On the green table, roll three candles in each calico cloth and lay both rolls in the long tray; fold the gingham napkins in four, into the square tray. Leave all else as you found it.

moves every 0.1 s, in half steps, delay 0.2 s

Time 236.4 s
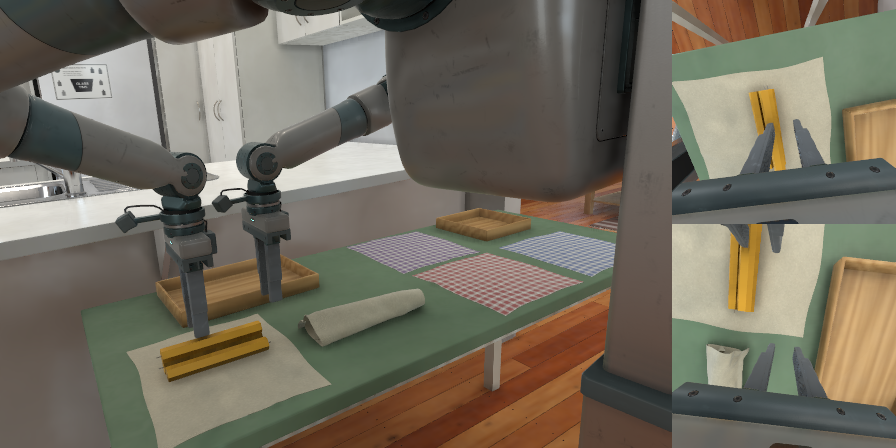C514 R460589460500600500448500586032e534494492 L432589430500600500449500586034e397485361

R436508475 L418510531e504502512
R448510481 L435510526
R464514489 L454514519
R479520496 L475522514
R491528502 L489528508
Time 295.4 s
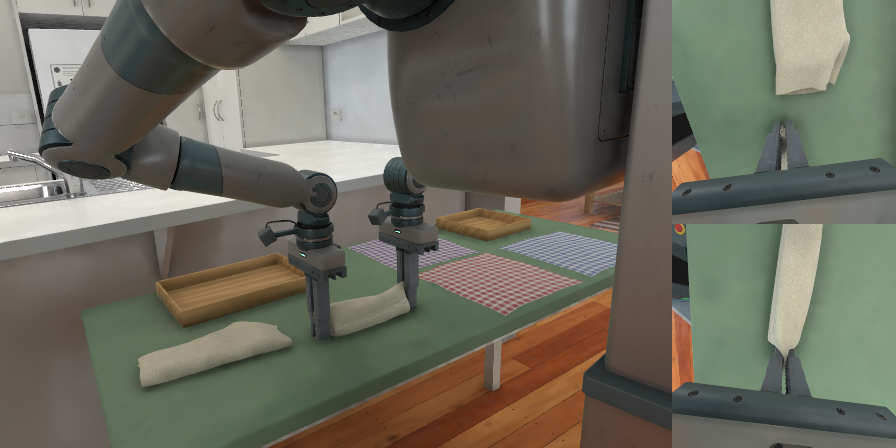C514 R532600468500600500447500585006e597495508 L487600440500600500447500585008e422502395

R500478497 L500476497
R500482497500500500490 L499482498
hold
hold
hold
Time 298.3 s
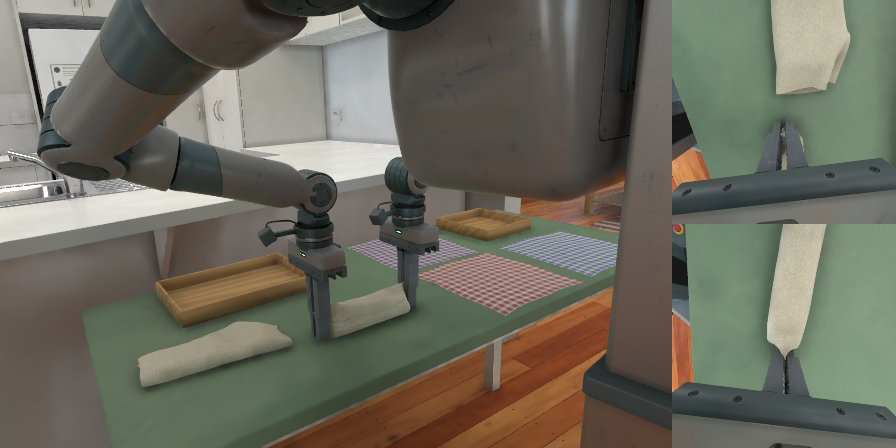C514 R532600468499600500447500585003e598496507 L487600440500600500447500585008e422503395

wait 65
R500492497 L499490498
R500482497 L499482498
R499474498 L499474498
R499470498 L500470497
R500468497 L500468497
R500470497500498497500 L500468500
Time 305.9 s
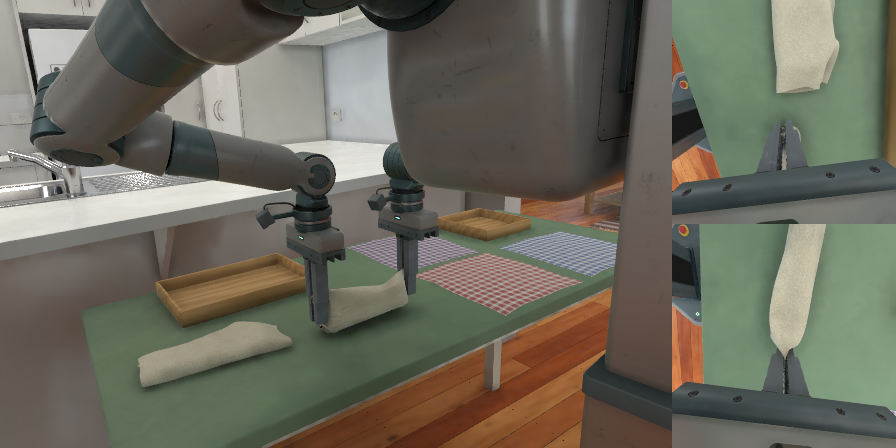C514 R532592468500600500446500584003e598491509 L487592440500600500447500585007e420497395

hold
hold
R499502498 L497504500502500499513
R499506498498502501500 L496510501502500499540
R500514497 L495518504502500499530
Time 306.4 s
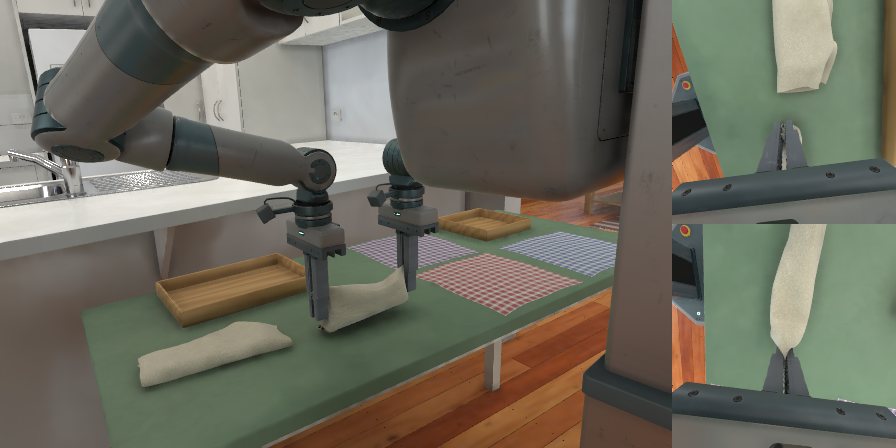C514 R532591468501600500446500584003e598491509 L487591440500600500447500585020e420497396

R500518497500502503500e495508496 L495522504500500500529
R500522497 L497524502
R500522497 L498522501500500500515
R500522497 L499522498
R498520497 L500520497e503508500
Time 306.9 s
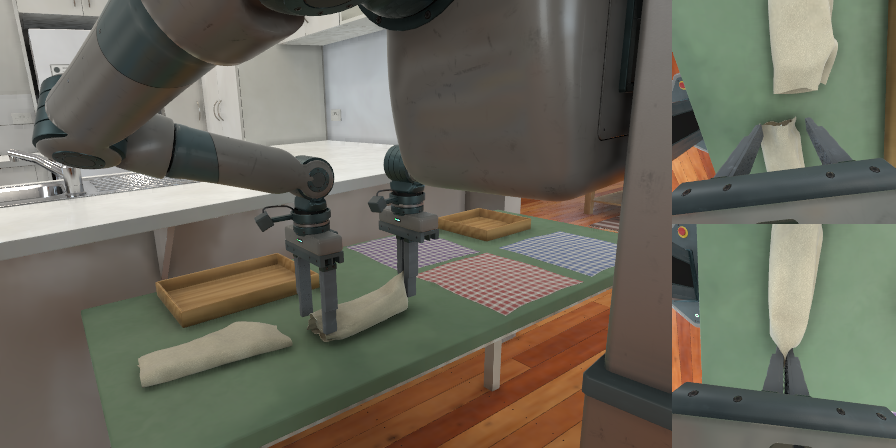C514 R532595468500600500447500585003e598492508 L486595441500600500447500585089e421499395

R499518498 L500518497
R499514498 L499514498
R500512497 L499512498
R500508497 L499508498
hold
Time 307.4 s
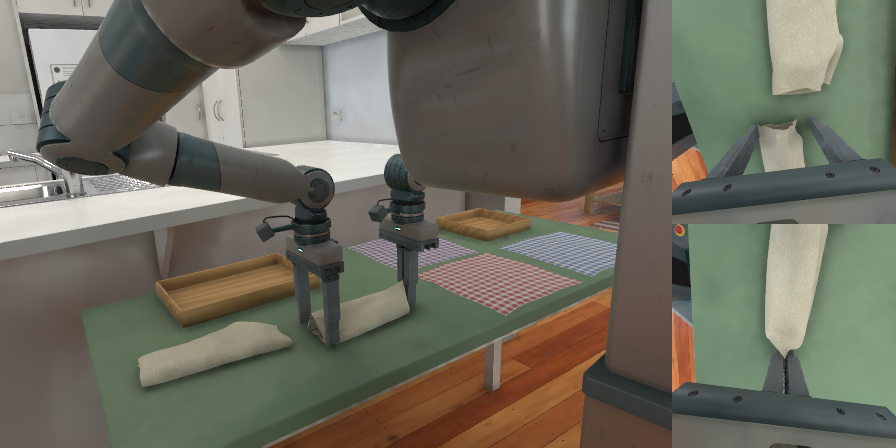C514 R532599468499600500447500585003e598495508 L486599441500600500447500585091e422501395

L500502497
L500500497
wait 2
L505498496500500500497
L509498496500500500494
L514500495
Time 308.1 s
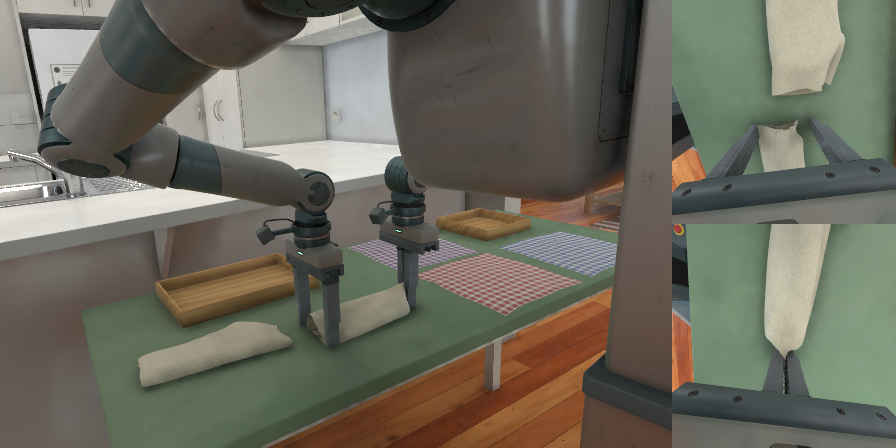C514 R532600468499600500447500585003e598496508 L486600441500600500447500585091e422502395

L514500495
L511500494
hold
hold
hold
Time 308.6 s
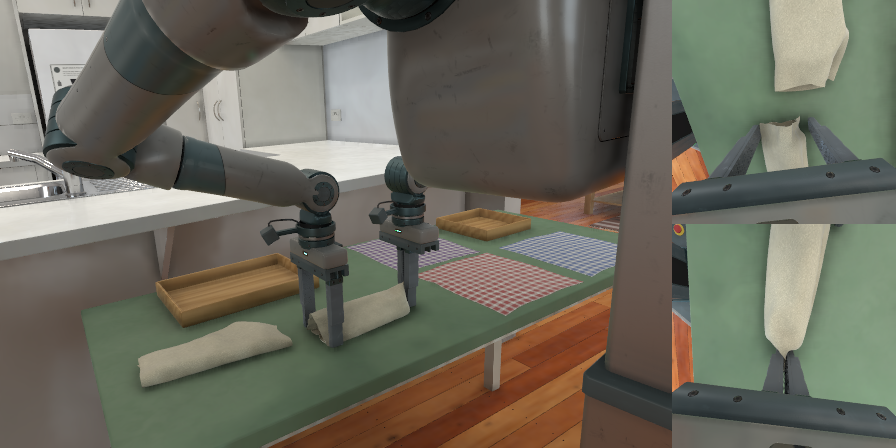C514 R532600468499600500447500585003e598496508 L488600441500600500447500585085e423503396

L500498497501500502471
hold
hold
hold
L500500500
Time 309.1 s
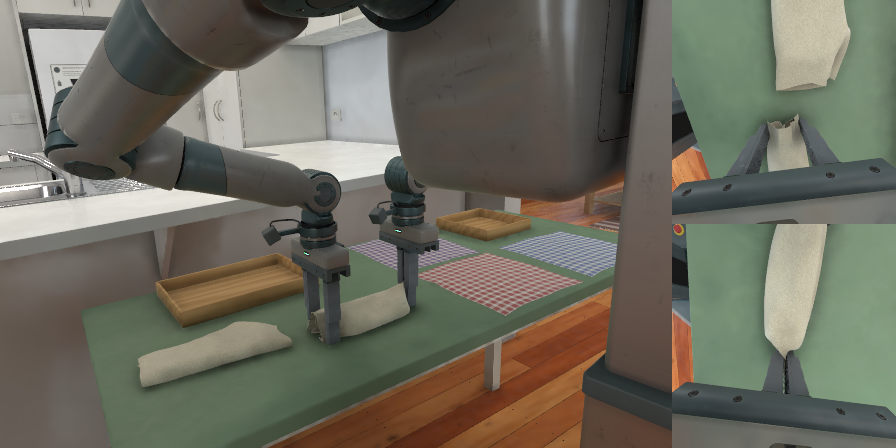C514 R532600468499600500447500585003e598496508 L489600441499600500447500585056e423503396

L500502500
hold
L500504497
hold
hold
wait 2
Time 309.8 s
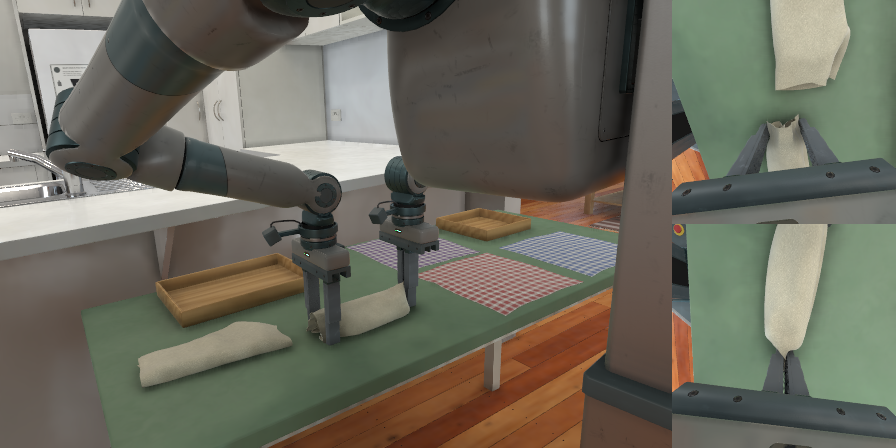C514 R532600468499600500447500585003e598496508 L489601441500600500447500585055e423503396

hold
hold
hold
L500500497
hold
L500502497
L500502497502500499500
hold
hold
L500500497
hold
L500502497
hold
hold
hold
hold
hold
hold
L500500497
hold
L500502497
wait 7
L500500497
hold
L500502497
hold
hold
hold
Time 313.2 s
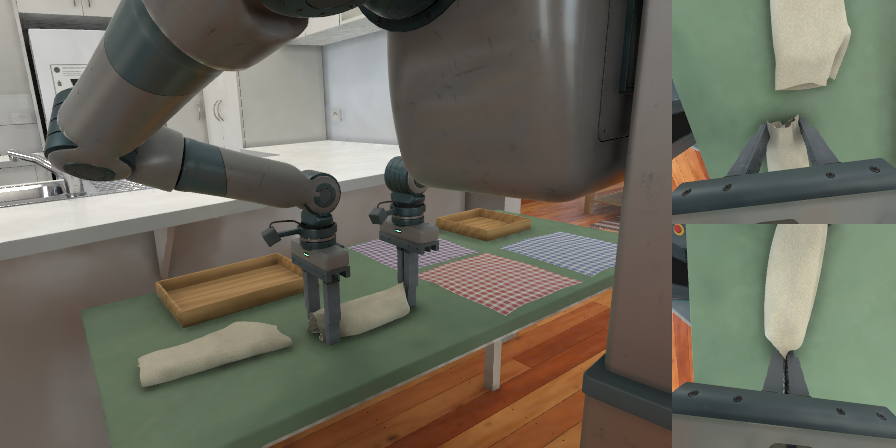C514 R532600468499600500447500585003e598496508 L489601441500600500447500585055e423503396

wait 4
L500500497500500500490
L500502497500500500490
L500502497500500500490
L500500497500500500490
L500502497500500500490
L500502497500500500490
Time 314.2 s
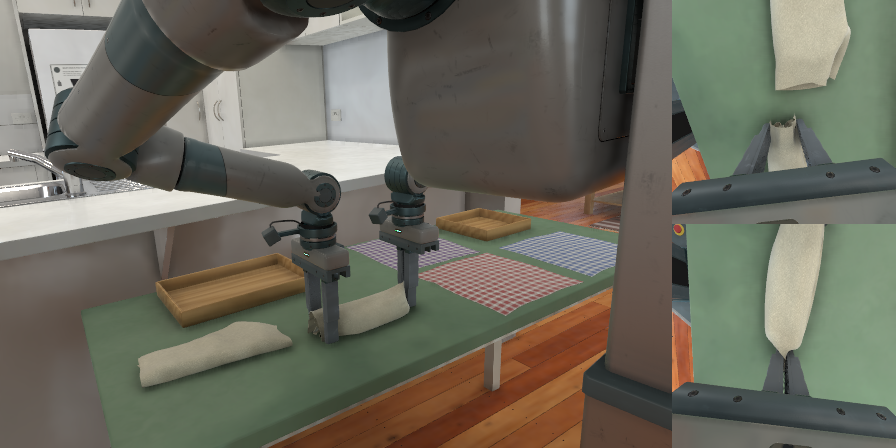C514 R532600468499600500447500585003e598496508 L489601441500600500447500585045e423503396

L500502497500500500490
hold
hold
hold
hold
L499502496
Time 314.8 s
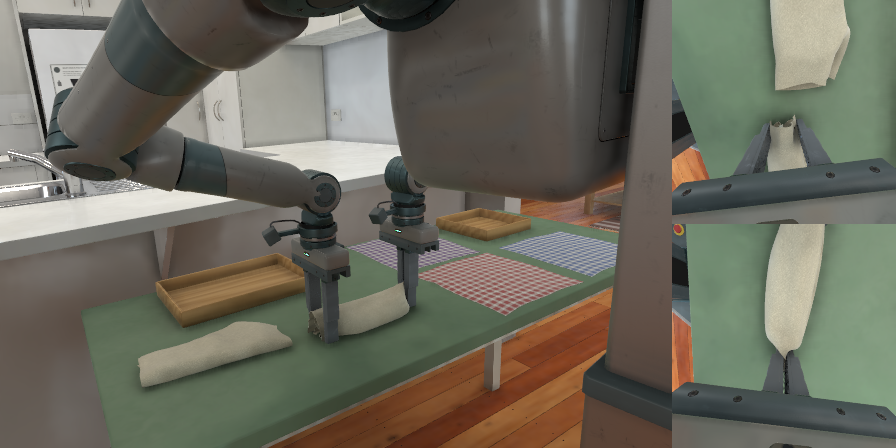C514 R532600468499600500447500585003e598496508 L489601441500600500447500585045e423503396

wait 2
L500498497
L500498497500500500536
L503496498
L504496499499500498530
L515496504
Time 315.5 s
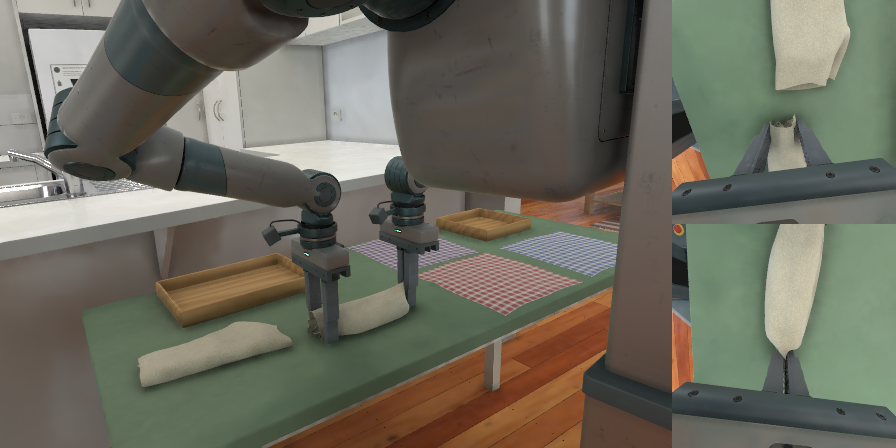C514 R532600468499600500447500585003e598496508 L489601441500600500447500585068e423503396

L526496511
L536498518
R500500497 L538498521501500502497
L532500519
L521502512
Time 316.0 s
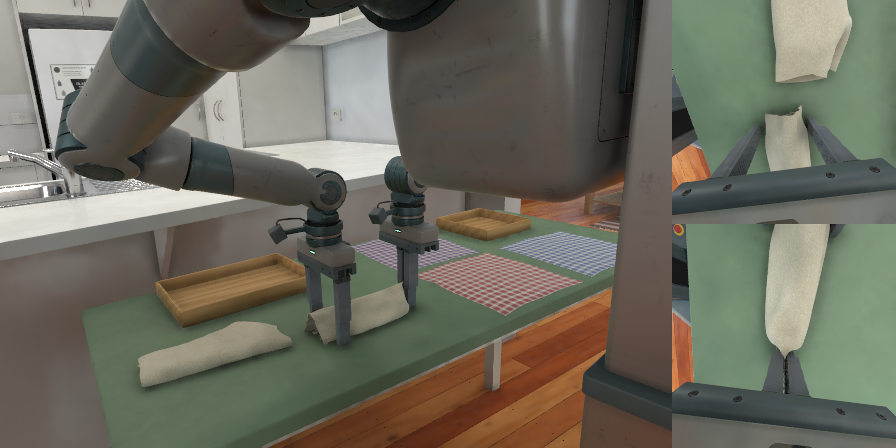C514 R532600468499600500447500585003e598496508 L493600443501600500447501585082e427504400

L511502504500500500500
hold
hold
hold
L500500497500500500460
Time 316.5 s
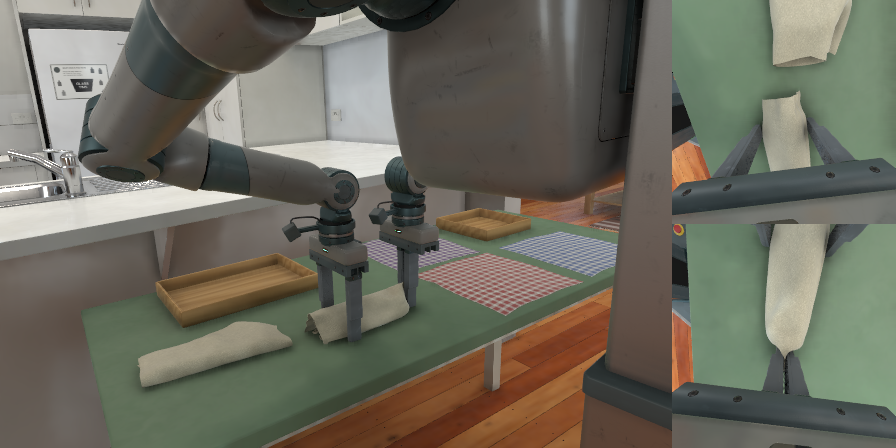C514 R532600468499600500447500585003e598496508 L497601445500600500447500585080e430505402

L500500497500500500460
L500500497500500500460
L500500497500500500490
L500500500502500499490
L499500498502500499490
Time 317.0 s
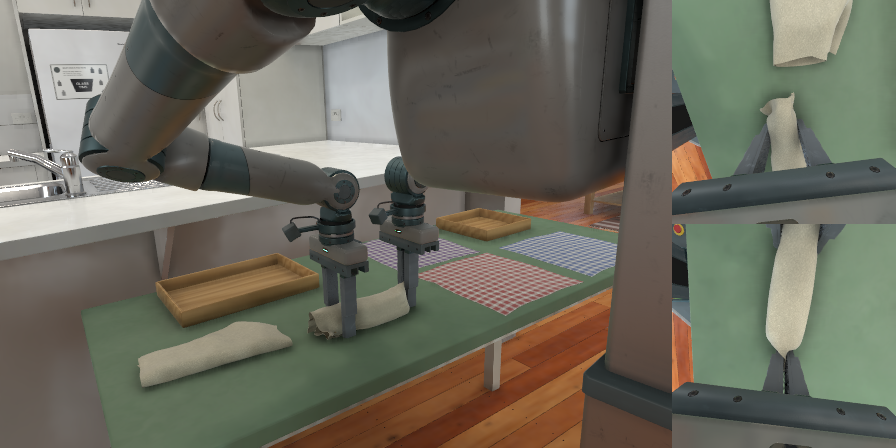C514 R532600468499600500447500585003e598496508 L497601445500600499447501585043e430505402

L500500497500500500490
hold
L500500497500500500500
hold
hold
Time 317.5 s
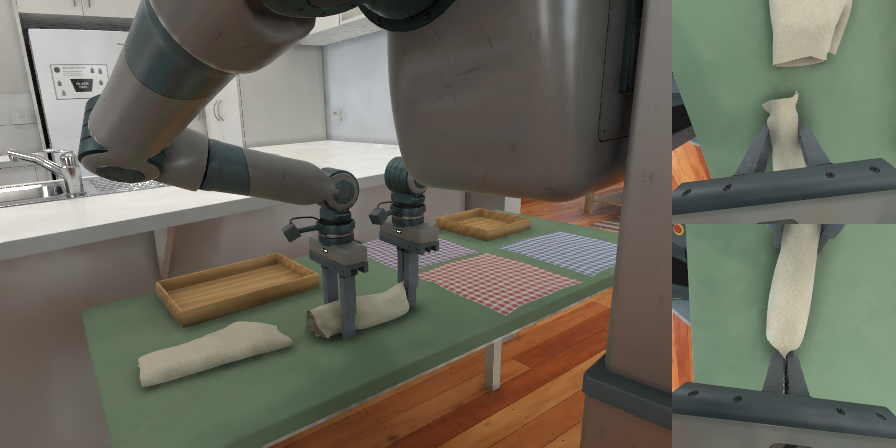C514 R532600468499600500447500585003e598496508 L497601445500600499447501585042e430505402

hold
hold
hold
hold
L500498500
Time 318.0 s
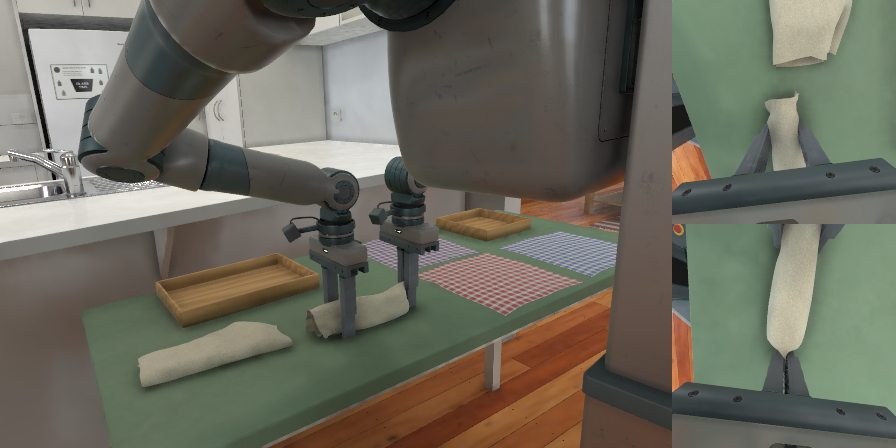C514 R532600468499600500447500585003e598496508 L497601445500600500447500585042e430505402

hold
hold
hold
hold
hold
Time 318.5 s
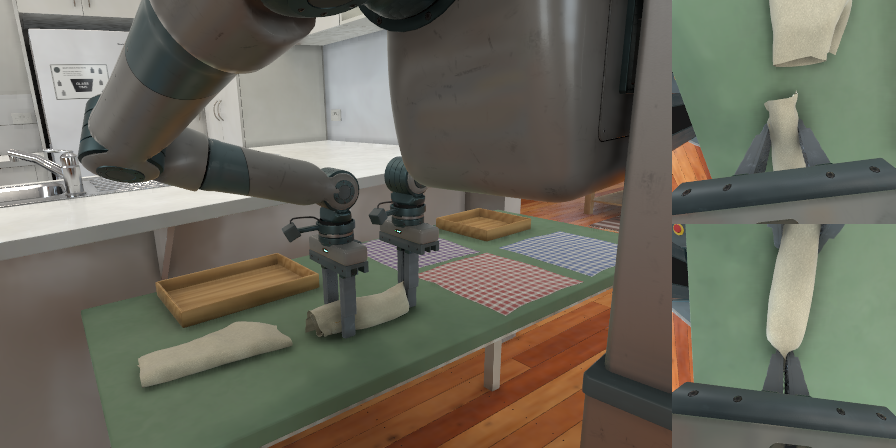C514 R532600468499600500447500585003e598496508 L497601445500600500447500585042e430505402

hold
hold
hold
hold
hold
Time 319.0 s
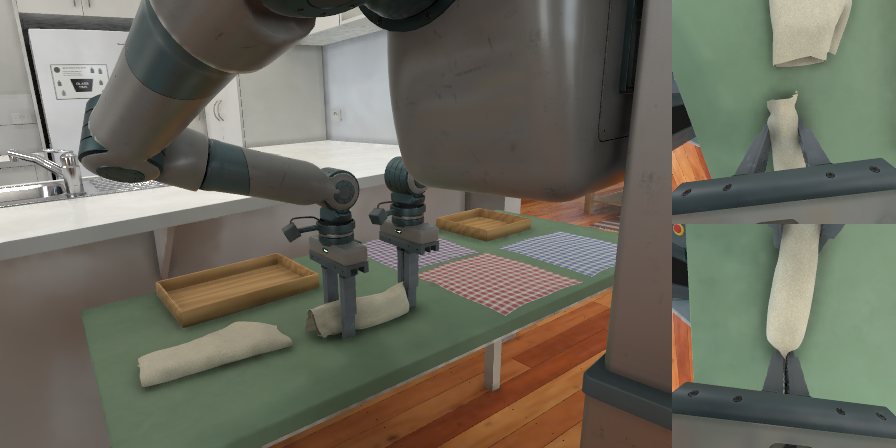C514 R532600468499600500447500585003e598496508 L497601445500600500447500585042e430505402

R499492498 L500496500
R498484497 L500492500
R498478497 L500490500
R499476496 L500486500
R500478497 L502486499
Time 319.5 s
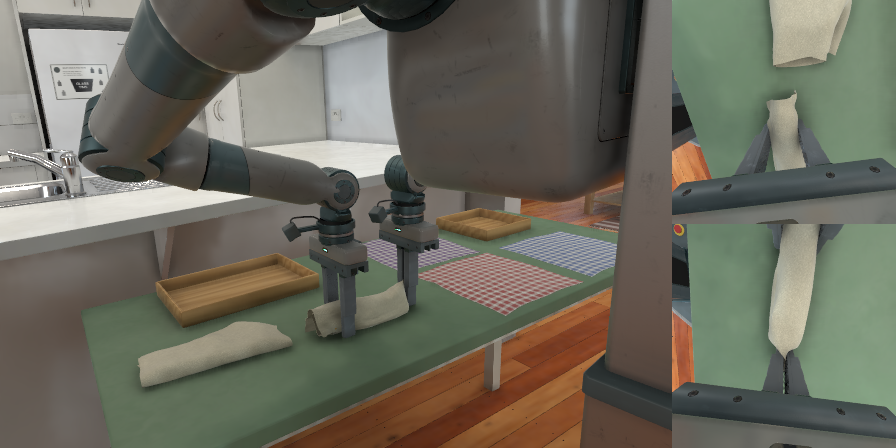C514 R532598468499600500447500585003e598495508 L497600445500600499447501585042e430505402

R500478497 L502486499
R500478497 L502486499
R500478497 L500486497
R500482497
hold
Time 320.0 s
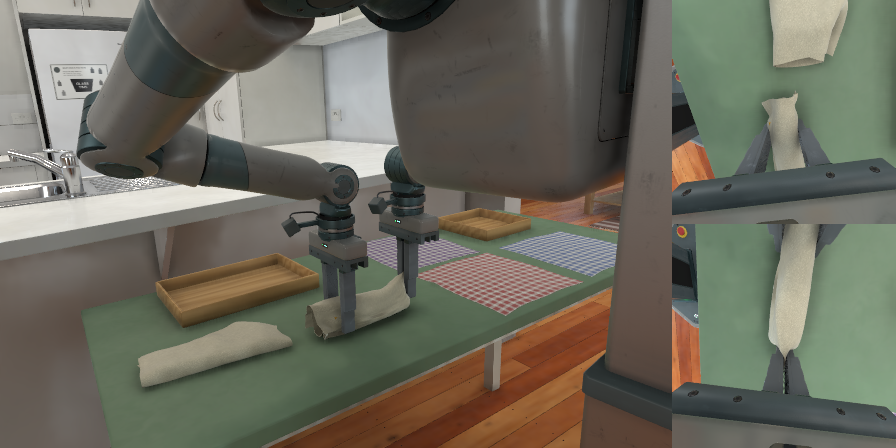C514 R532594468499600500447500585003e599493508 L497598445500600500447500585042e429503402

hold
hold
hold
hold
hold
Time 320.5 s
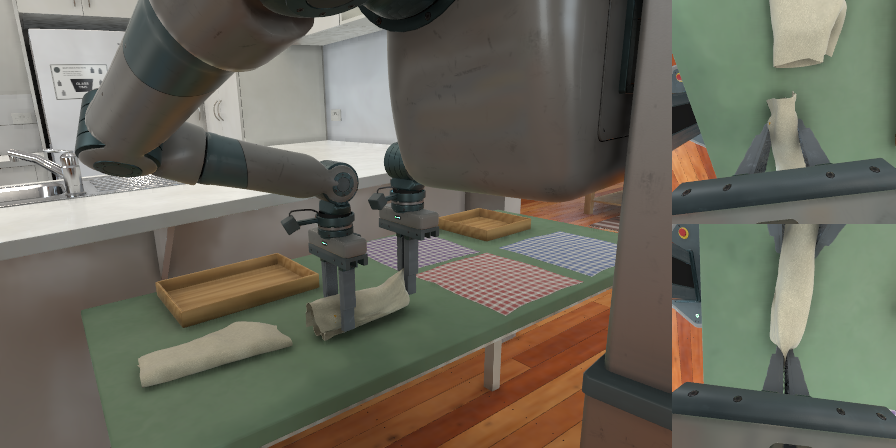C514 R532593468499600500447500585003e599492508 L497598445500600499447500585042e429503402

hold
hold
hold
hold
hold
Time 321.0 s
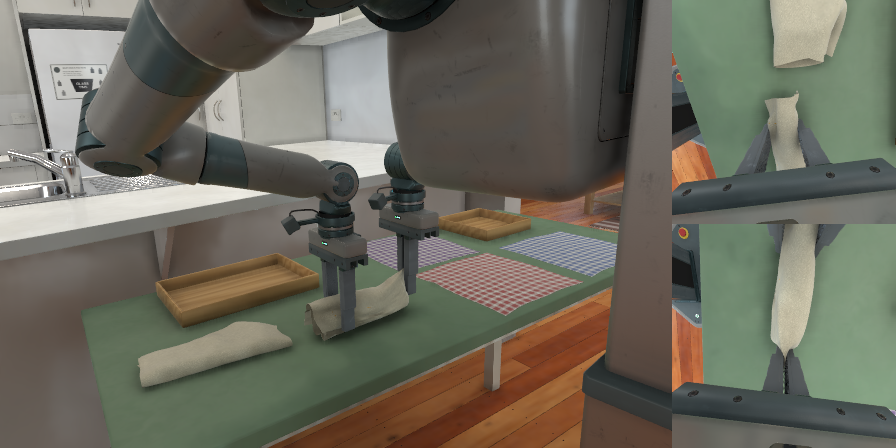C514 R532593468499600500447500585003e599492508 L497597445500600499447500585042e429503402

hold
hold
hold
hold
hold
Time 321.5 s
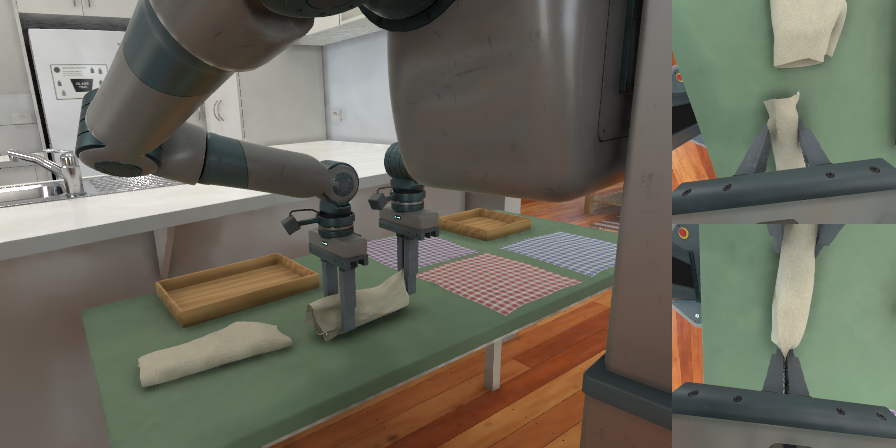C514 R532593468499600500447500585003e599492508 L497597445500600499447500585042e429503402

hold
hold
hold
hold
hold
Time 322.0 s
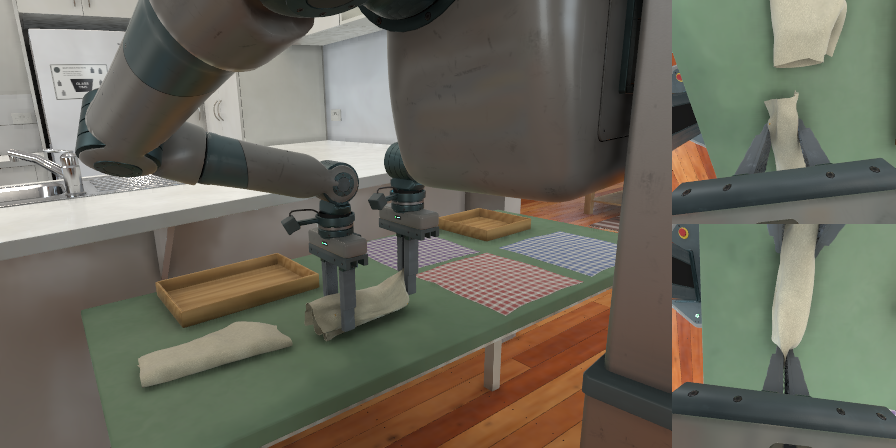C514 R532593468499600500447500585003e599492508 L497597445500600499447500585042e429503402

hold
hold
hold
hold
hold
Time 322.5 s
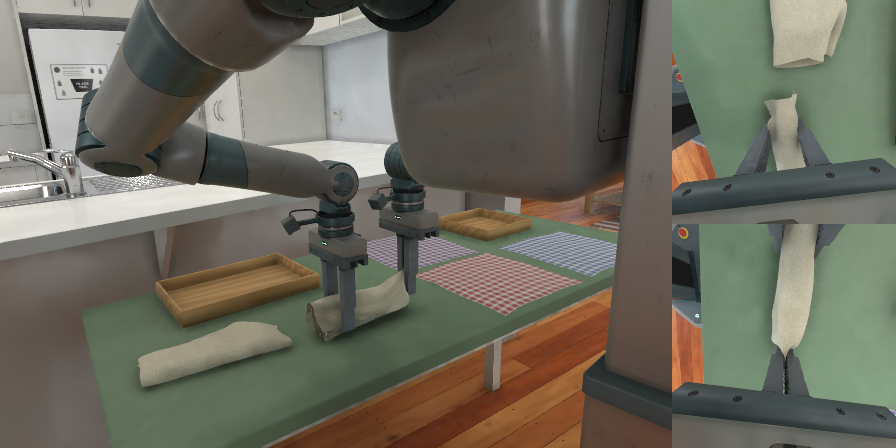C514 R532593468499600500447500585003e599492508 L497598445500600499447500585042e429503402

hold
hold
hold
hold
hold
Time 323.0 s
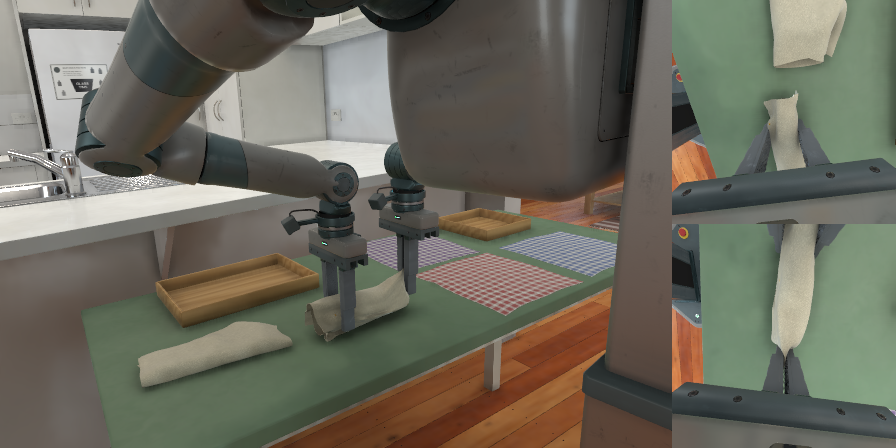C514 R532593468499600500447500585003e599492508 L497598445500600499447500585042e429503402

hold
hold
hold
hold
hold
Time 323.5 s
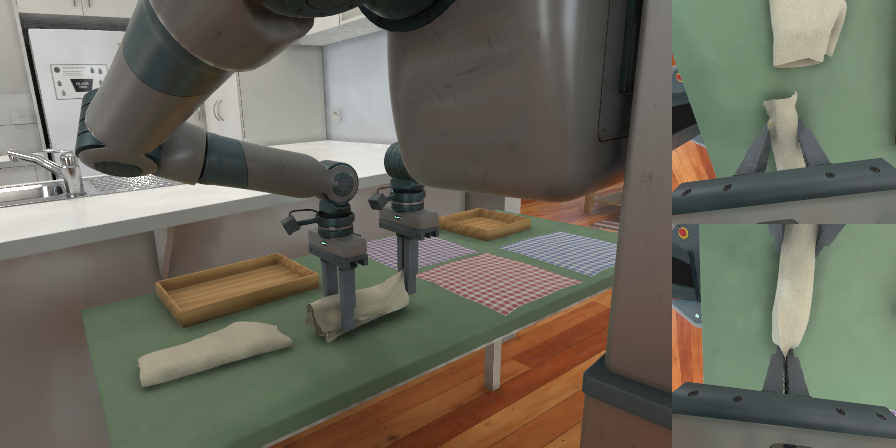C514 R532593468499600500447500585003e599492508 L497598445500600499447500585042e429503402

hold
hold
hold
hold
hold
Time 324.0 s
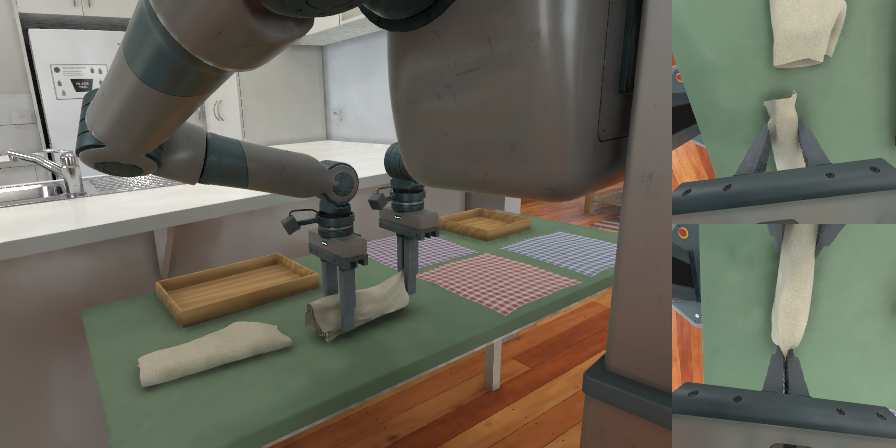C514 R532593468499600500447500585003e599492508 L497598445500600499447500585042e429503402

hold
hold
hold
hold
hold
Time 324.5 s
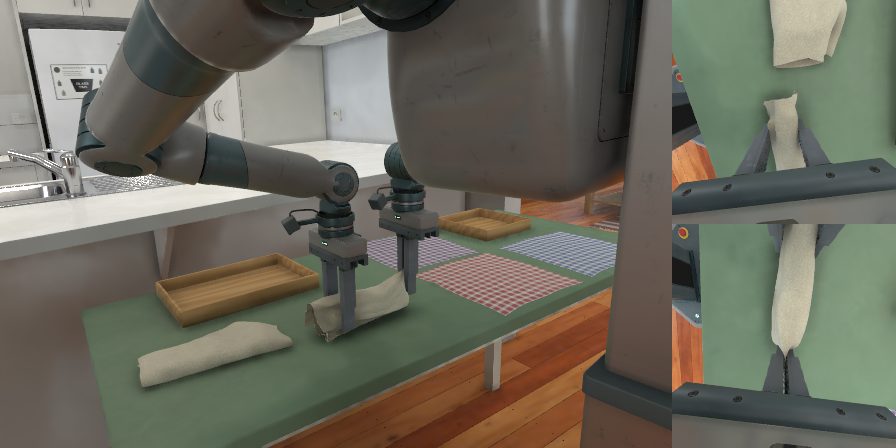C514 R532593468499600500447500585003e599492508 L497598445500600499447500585042e429503402

hold
hold
hold
hold
hold
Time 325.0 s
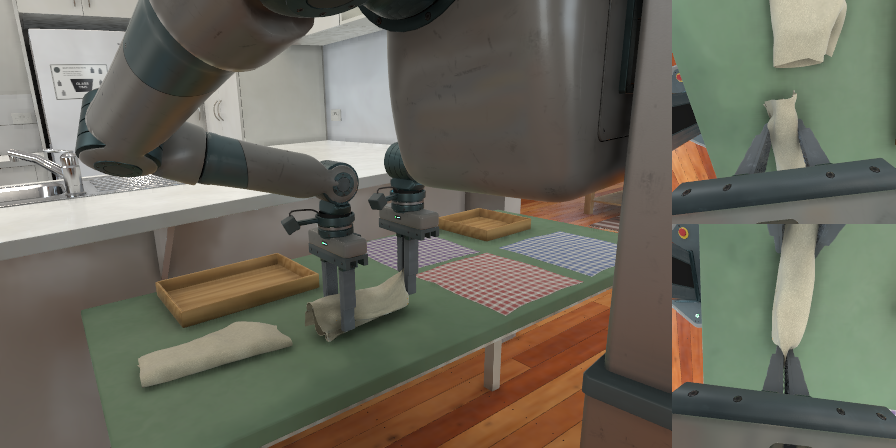C514 R532593468499600500447500585003e599492508 L497598445500600499447501585042e429503402

hold
hold
hold
hold
hold
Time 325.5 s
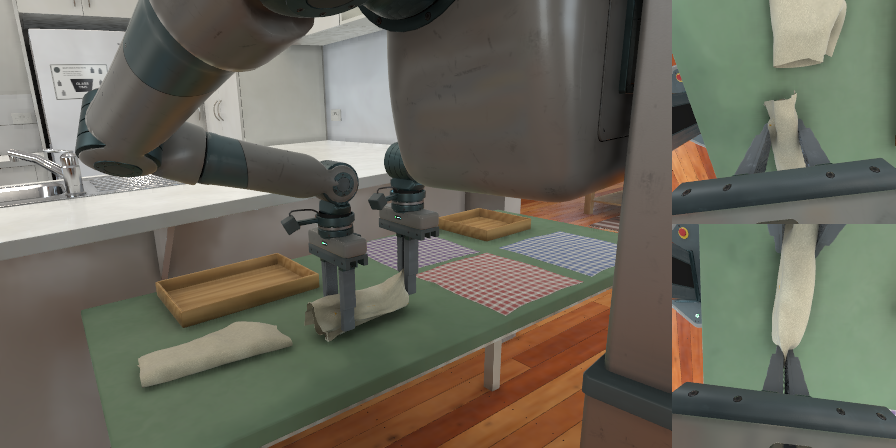C514 R532593468499600500447500585003e599492508 L497597445500600499447500585042e429503402

hold
hold
hold
hold
hold
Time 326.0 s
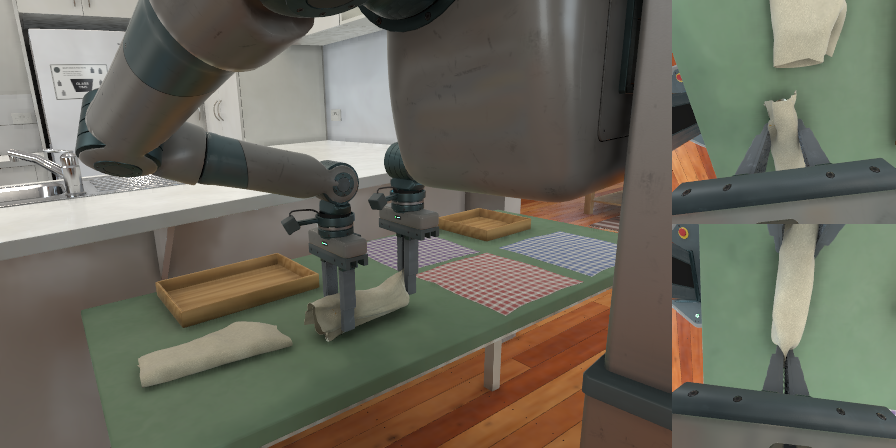C514 R532593468499600500447500585003e599492508 L497598445500600499447500585042e429503402

hold
R499496498 L500494500
R496492501 L498490501
R492486503 L495486506
R490482507 L492482509
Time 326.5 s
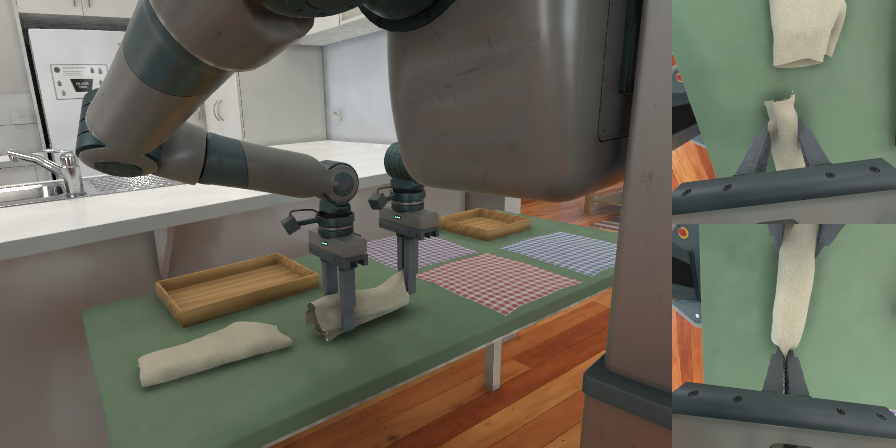C514 R532593468499600500447500585003e599492509 L496597445500600499447500585042e429503402

R487478510 L490478513
R485476514 L486474515
R482474516502500499500 L484472519
R482474519 L483474520
R482478519 L481478522503500500500
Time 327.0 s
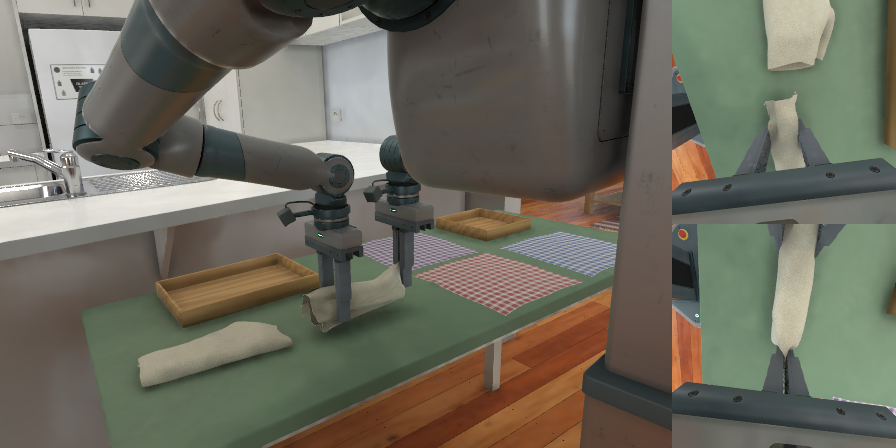C514 R530589471499600500447500585003e598490509 L494594448500600499447500585042e428501402

R480482520 L481482522
R477486520 L477484522e494482502
R470488520500498500500 L473488520
R462490519 L464490522
R453492517e460492503 L456492521503498500500
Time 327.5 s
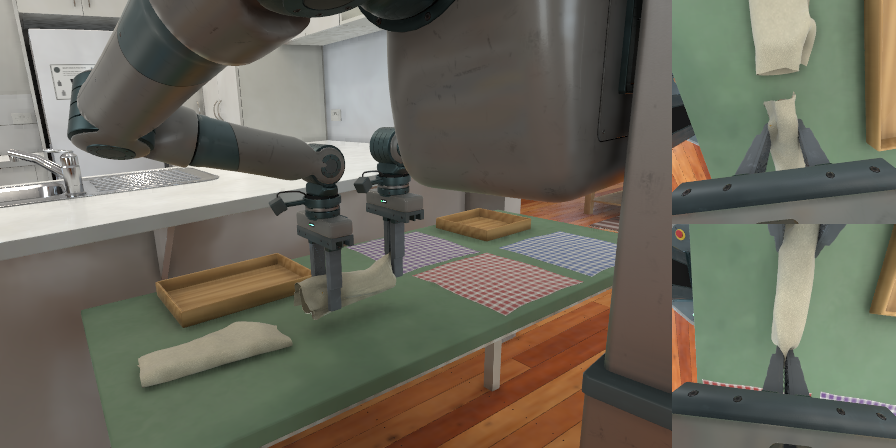C514 R525586476500600500447500585003e596486510 L490590453499600500447500585041e427496403

R446492518e451492501 L449492518
R439494518501498502500e446492501 L440492517
R433494517 L435492516503498500500
R429494518502498503500 L432492519503498500500
R424494519 L429492518
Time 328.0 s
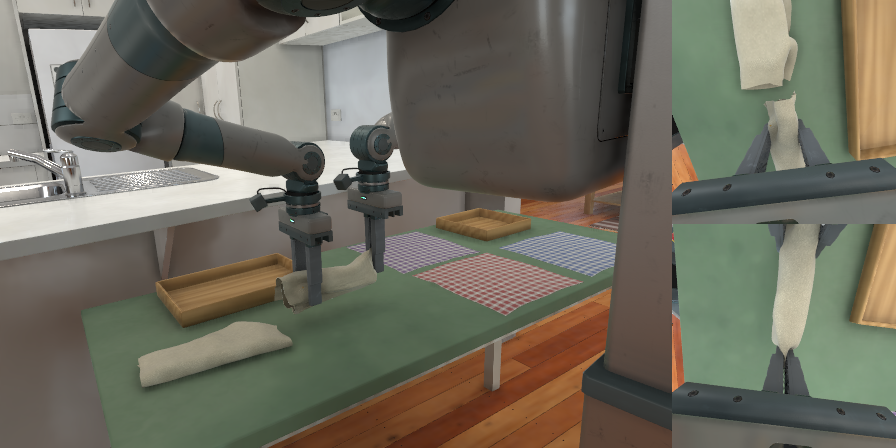C514 R514585480500600501446500584003e586485510 L479589457499600501447499585041e423494400

R424494519504500502500 L427492519503498500500
R424494522504500502500 L428494521504498502500
R427494522504498502500 L430494523
R431496524502498503500 L434496525504498502500
R436496525502498503500 L438496524
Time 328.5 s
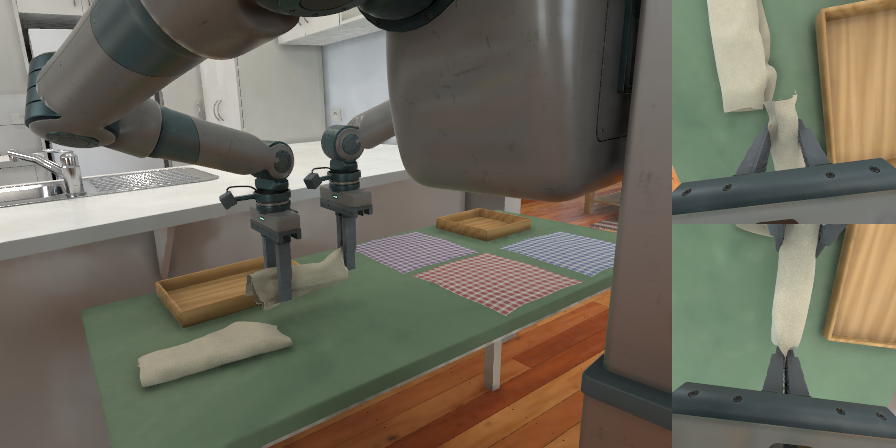C514 R499584485500600502446498584003e574485509 L464588462498600502446497584041e418492395

R439496525502500503500 L442496526506498501500e491494492
R443498527502500503500 L446496528e496494498
R444498529505500504500 L447496529
R446498531 L448496531504500502500
R444498532 L447496532504500502500
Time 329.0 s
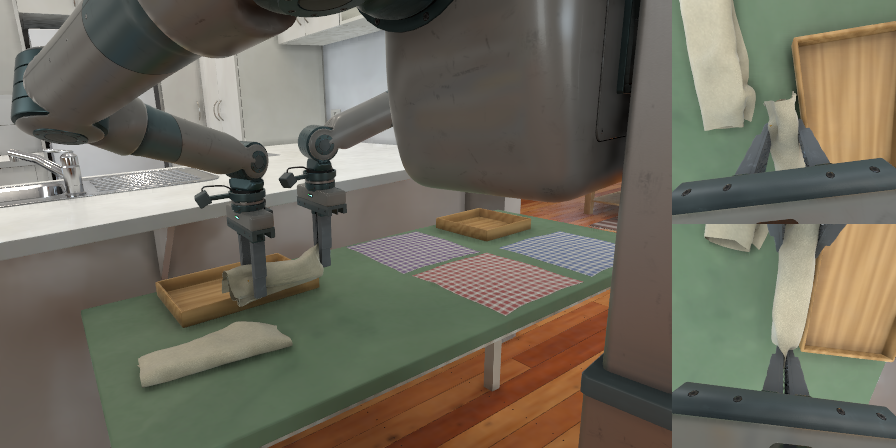C514 R486584491498600504445496583003e565486507 L452588468498600504445495583041e417491394

R445498533502498503500e455502486 L447496532505500504500
R445498533504498505500e455500486 L448496534
R448496534 L450496533504498502500
R450496533505500504500 L451496534504498502500
R451496534 L452496536507500502500
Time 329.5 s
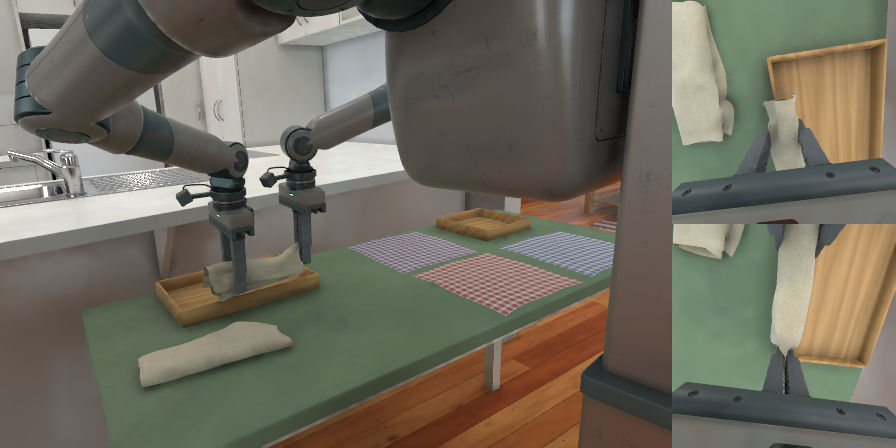C514 R475584498496600506444493583003e556486505 L440588475496600506445493583041e418491395

R452498533505500504500 L454496535
R455498533 L456496535
R458498534 L461496534504498502500
R464498535504500502500 L466496535504498502500
R466500535 L469498536
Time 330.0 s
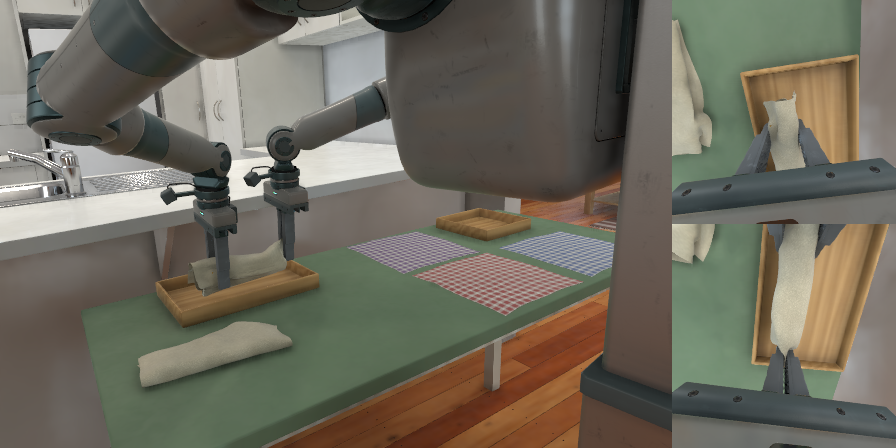C514 R465584506495600508445490583003e549487502 L430588482495600508445490583041e420492397

R468500537505500504500 L470500537504500502500e530506527
R469504538 L470502540504500502500
R471506539 L471504542505500504500
R474510539502500503500 L475506541
R476512535 L478508537504500502500
